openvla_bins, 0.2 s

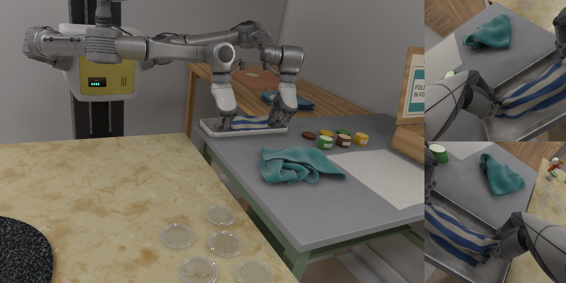R 35 -60 1081, -20 63 75, 32 77 -56, 0, tips 17 41 135, 25 56 136, 6 56 137, -11 51 132. L 219 -75 1163, -35 64 68, -31 -77 56, 0, tips 17 -39 136, 24 -54 136, 7 -55 136, -11 -51 131. Base. Camera 1245, 13 -89 -44

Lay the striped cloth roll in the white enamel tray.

128 131 129 114 129 121 0 128 128 128 128 128 128 128 128 128 128 128 128 128 131 128 113 130 121 0 128 128 128 128 128 128 128 128 128 128 128 128 128 128 128
